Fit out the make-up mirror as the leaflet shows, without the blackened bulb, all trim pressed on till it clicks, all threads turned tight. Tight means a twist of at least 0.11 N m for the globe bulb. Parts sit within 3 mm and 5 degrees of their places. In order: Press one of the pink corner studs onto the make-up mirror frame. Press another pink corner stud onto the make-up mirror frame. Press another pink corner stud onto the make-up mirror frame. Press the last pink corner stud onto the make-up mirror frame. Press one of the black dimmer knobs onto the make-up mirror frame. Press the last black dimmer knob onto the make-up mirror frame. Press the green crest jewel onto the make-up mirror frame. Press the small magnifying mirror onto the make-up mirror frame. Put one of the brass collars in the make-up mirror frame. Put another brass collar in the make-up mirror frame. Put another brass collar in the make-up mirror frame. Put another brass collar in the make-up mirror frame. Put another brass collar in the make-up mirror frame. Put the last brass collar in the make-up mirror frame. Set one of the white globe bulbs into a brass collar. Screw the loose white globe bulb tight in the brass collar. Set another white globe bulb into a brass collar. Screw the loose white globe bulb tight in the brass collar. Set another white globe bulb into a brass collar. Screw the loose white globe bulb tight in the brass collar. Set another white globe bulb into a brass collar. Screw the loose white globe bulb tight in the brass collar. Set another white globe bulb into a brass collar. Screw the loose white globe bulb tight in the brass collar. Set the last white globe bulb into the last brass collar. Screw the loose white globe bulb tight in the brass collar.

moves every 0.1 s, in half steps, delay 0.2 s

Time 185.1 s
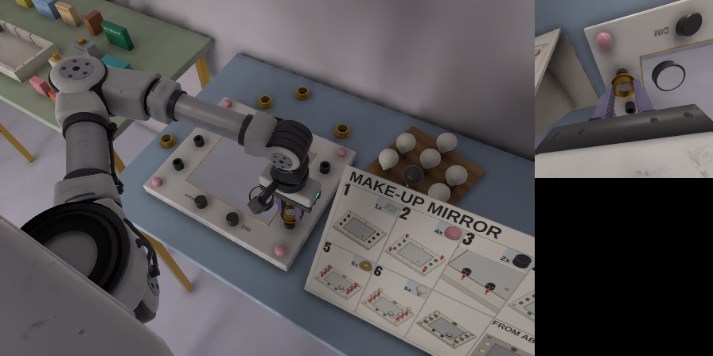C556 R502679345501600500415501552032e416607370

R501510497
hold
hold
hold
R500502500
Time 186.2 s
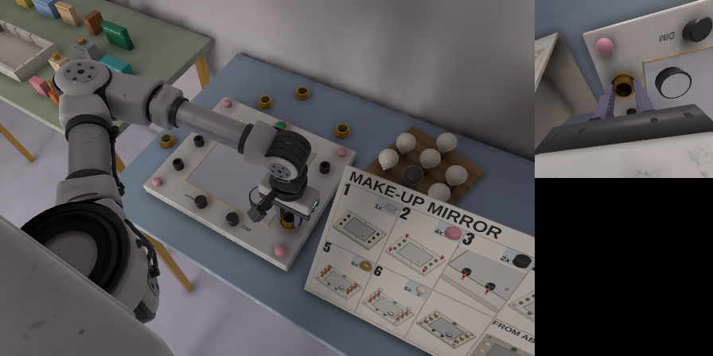C556 R502683344501600499415501552032e417610370

R498510501
R500510500
R500510500
R501508502
R501504502
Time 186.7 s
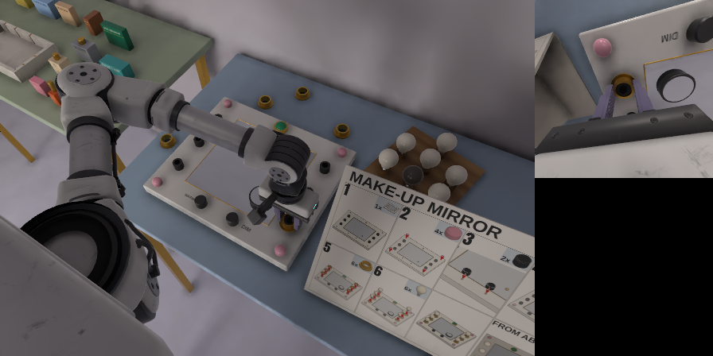C556 R502687344501600499415501552032e417611370

hold
hold
R500502500500500500524
hold
hold
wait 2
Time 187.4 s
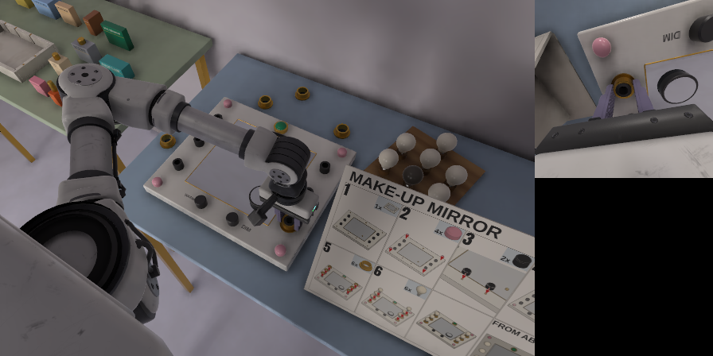C556 R502687344501600499415501552043e417612370

hold
R500492500
R500480500
R494464506500496500500
R486450516500488500500e473478491
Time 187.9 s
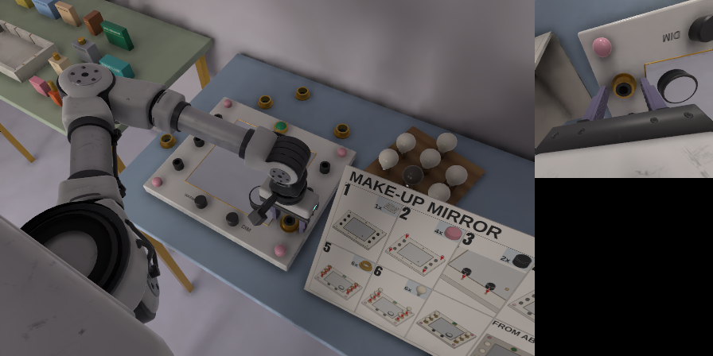C556 R502686344501600499415501552056e417611370

R472454539500480500500e453482482
R453470565500478500500
R440486582500478500500
R436492590500478500500
R434494591500478500500
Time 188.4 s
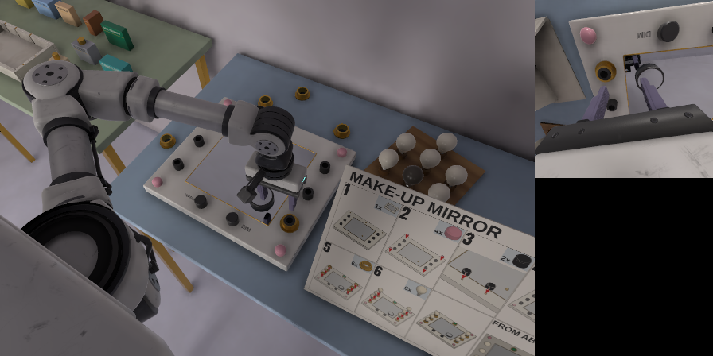C556 R494677354501600500408501539056e407606367

R434496591500478500500
R436498590501478502500
R437498591501478502500
R435500592500478500500
R434502591502478499500
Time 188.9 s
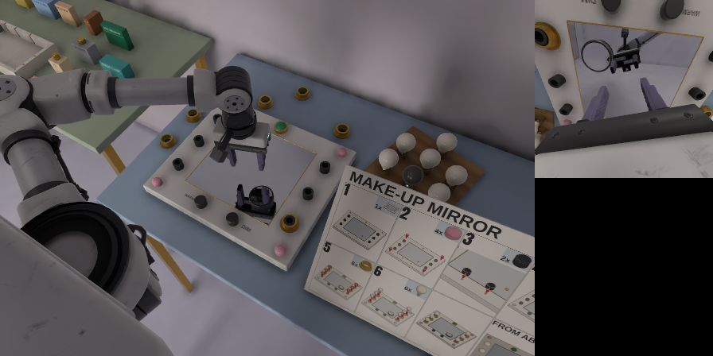C556 R477675378501600500402501520056e391604357

R436502590503480501500e482510486
R436502590501480502500
R436504590500478500500
R434508591500478500500
R434508591501478502500
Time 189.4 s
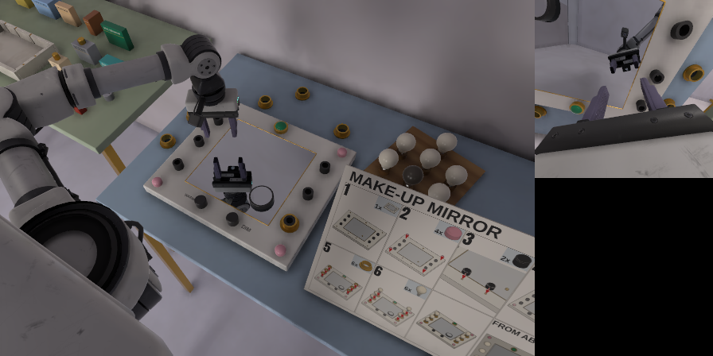C556 R458676404501600500400501499056e385606352

R436510590501478502500
R440516585502478499500
R445524579502478499500
R456530565503480501500
R469532548501482502500
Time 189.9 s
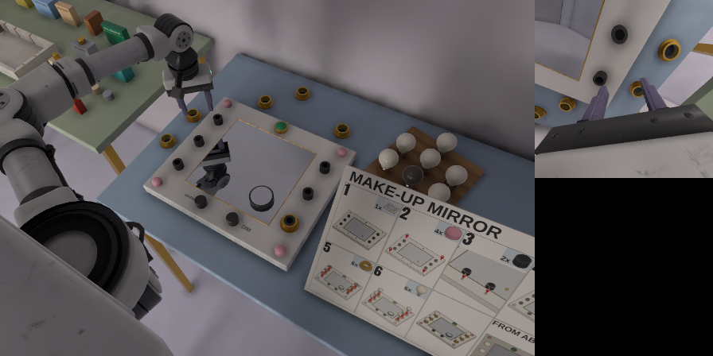C556 R441680427501600500402501478056e388609355

R480526532501486502500
R487516520
R495508510502496499500
hold
hold
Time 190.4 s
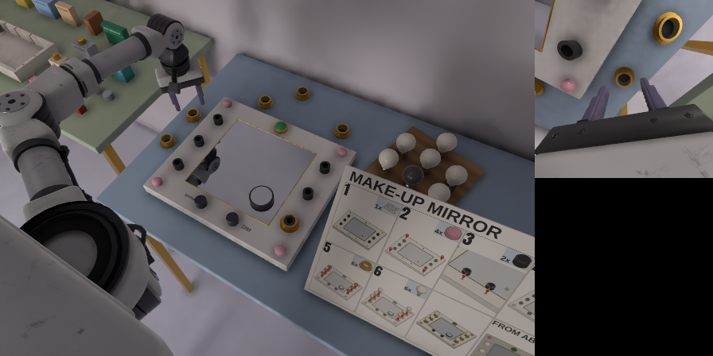C556 R435686435501600500405501469056e391612357

hold
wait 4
R500508500
R500518500
R500530500
R500534500
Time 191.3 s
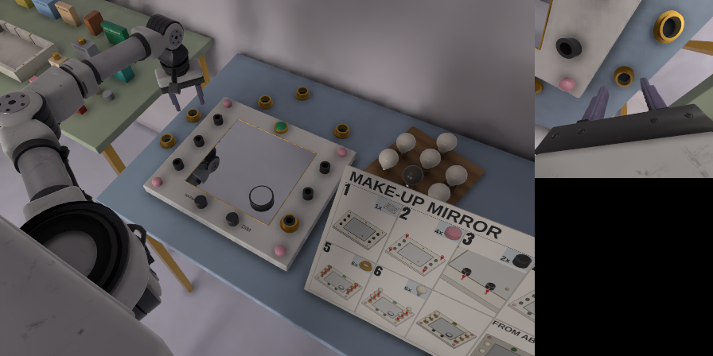C556 R435687435501600501405501468056e391614357

R499534498
R499528498
R498518501
R499510503
R500506500
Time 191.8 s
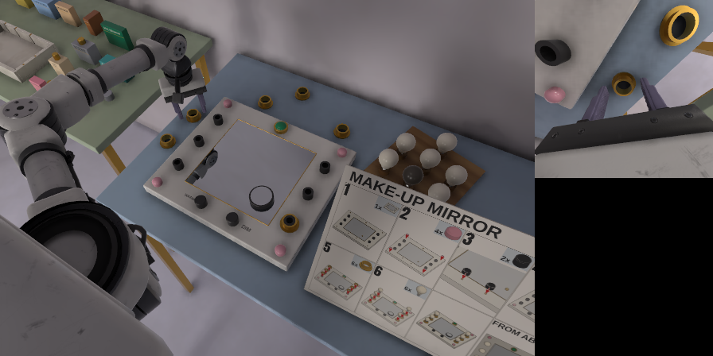C556 R435695434501600500405501468056e392617357

hold
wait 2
R500500500500500500460
R500500500500500500460
R500500500500500500460
hold
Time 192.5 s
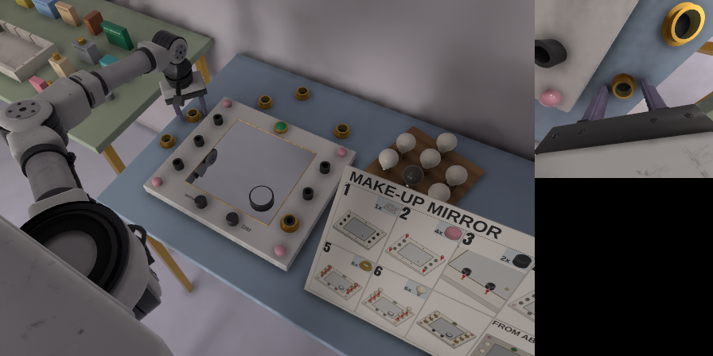C556 R435696435501600501405501468056e392618357

R500500500500500500460
R500500500500500500490
R500492500499500503490
R500480500499500503490
R500464493499502503500
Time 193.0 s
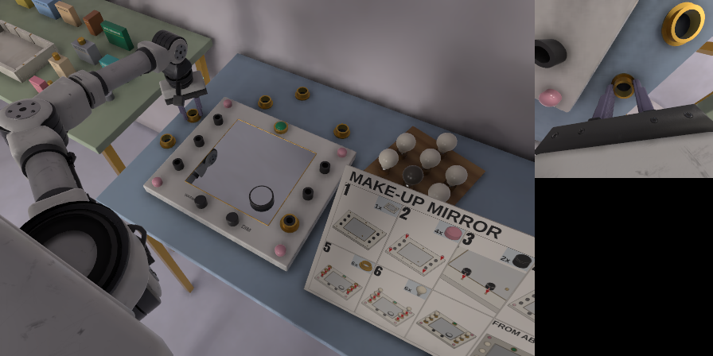C556 R435696435501600500405501468032e392617357

R497446480500506500500
R494440457500510500500
R490446428500510500500
R488460406498510501500
R486470395497510499500e435482434
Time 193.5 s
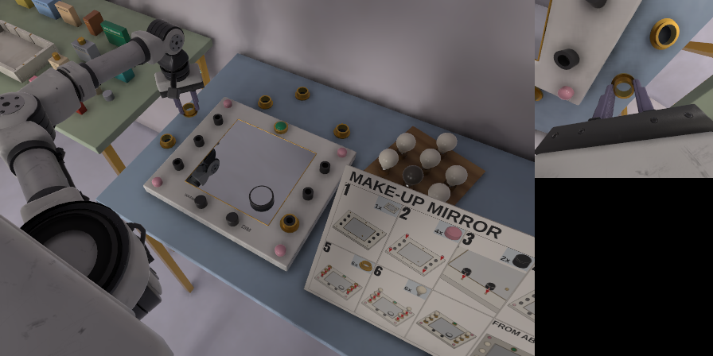C556 R435684428500600501404500473032e385609352

R488478394497510499500
R490484400497510499500
R491492414498510501500
R492494434498508501500
R495498454499506498500
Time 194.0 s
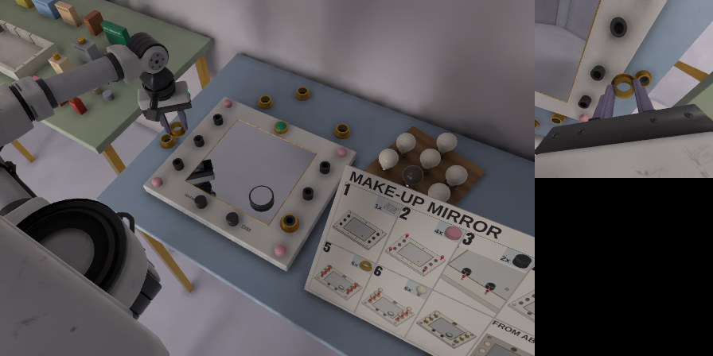C556 R432677402499600500402500482032e371605335

R496500472
R498500485
hold
hold
hold
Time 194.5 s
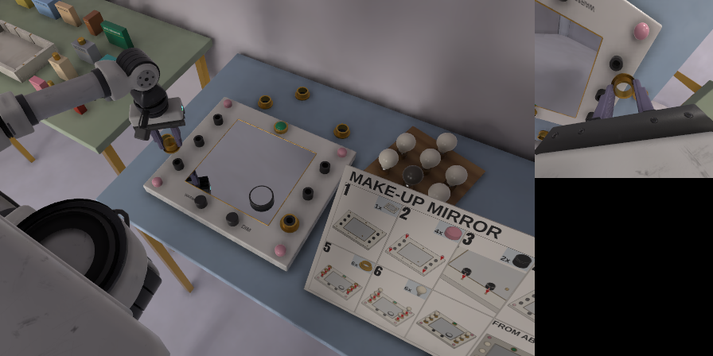C556 R431677393500600500401500485032e367604330

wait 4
R501502494
R505504490
R507508481
R508510476
R510512475
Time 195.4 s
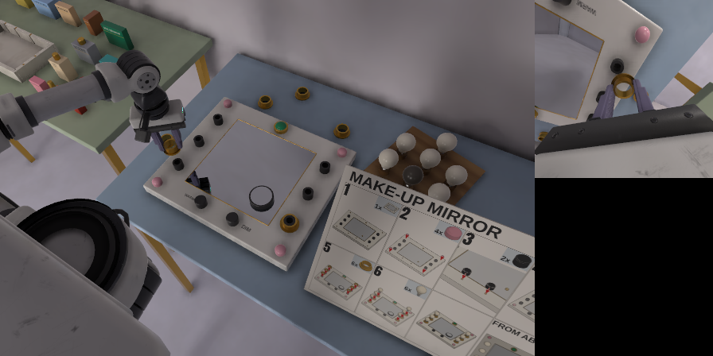C556 R432677391500600500401500485032e367604330

R510512478
R507512484
R504512491
R502510496
R502510499
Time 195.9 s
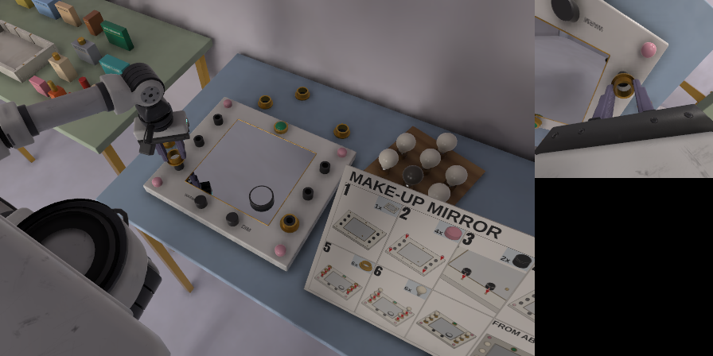C556 R434681386500600500401500485032e366605328

hold
hold
hold
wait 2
R500504500
R500508500
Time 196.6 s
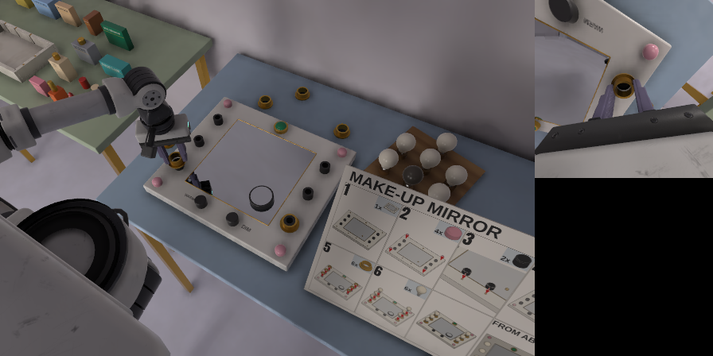C556 R434682386500600500401500485032e366606329

R500512500
R500512500
R500510500
R500510500
R500512500
